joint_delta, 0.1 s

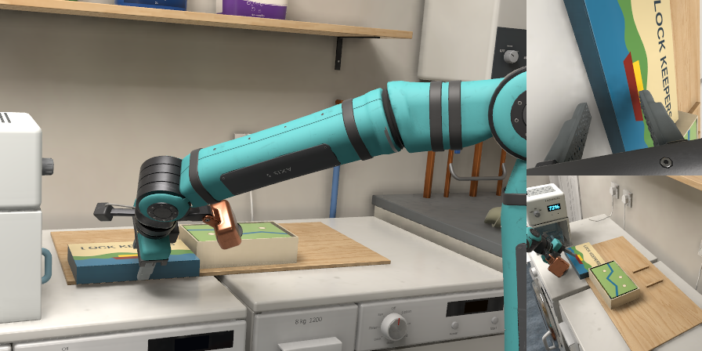R joints -33 2 110 133 -47 -13, 708 285 53, 66 -20 -72, 69 -20 69, 53. Base. Camera -343 864 428, 77 -62 -17, -62 -78 6

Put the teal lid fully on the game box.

R500501503499502503500 B500500500
